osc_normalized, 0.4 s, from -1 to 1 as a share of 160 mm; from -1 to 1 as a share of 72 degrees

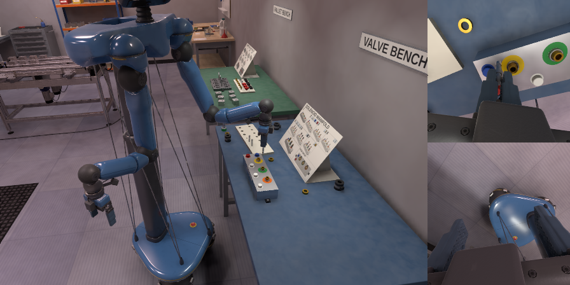R 43 -514 114, 0 0 -100, -99 12 0, 94. L 540 193 154, 0 1 -100, 0 -100 -1, 9. Base. Camera 798 -1105 959, -33 79 -52, 93 37 -3

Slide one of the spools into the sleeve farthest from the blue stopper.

[0.000, 0.000, 0.000, 0.000, 0.000, 0.000, -1.00, 0.177, -0.543, 0.043, 0.000, 0.000, 0.000, 1.00, 0.000, 0.000, 0.000]
